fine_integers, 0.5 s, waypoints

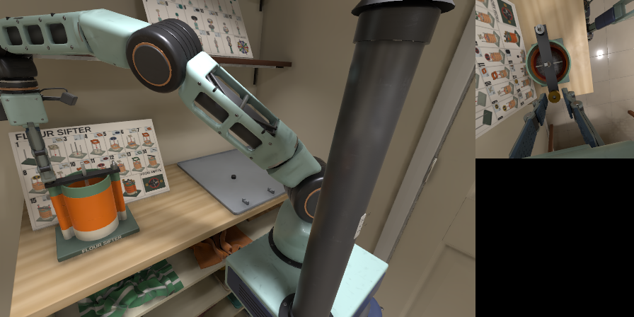R 490 423 233, 0 0 -100, -100 -6 0, 37. Base. Camera -167 374 499, 70 -59 -40, -63 -78 6
48996,42321,23276,22808,-21585,-27,3725,0,0,0

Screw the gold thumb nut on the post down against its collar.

49077,42221,23221,16982,-26424,-26,31,-8,-13,-1
